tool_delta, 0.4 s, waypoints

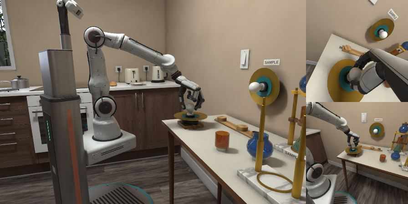R 217 247 1101, 0 100 1, 99 0 -17, 47, tips 21 32 176, 34 100 178, 9 100 177, -14 61 80, -31 59 73. Base. Camera 366, -1 19 98, 100 3 0

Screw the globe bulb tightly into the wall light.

R501501500499499557485t503518497i500492498m500495499r500500500l501500500 B500500500
